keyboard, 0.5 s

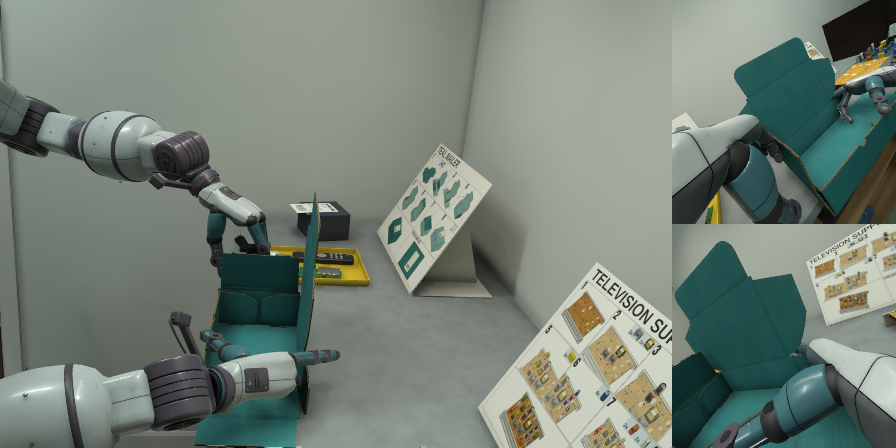R -65 592 1004, -5 51 86, 99 -8 10, 119, tips 83 -34 131, 42 168 130, 6 60 148. L -137 512 1245, 17 98 -14, -93 20 30, 41, tips 22 -17 153, 21 -102 155, 9 -54 93. Base. Camera 1439, 3 31 95, 100 -8 0

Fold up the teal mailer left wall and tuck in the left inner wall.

R> x1 L> d38 f6 s28 k1 e18 l5 x5 thumb 0 1 0 index 0 2 0 middle 0 -1 0
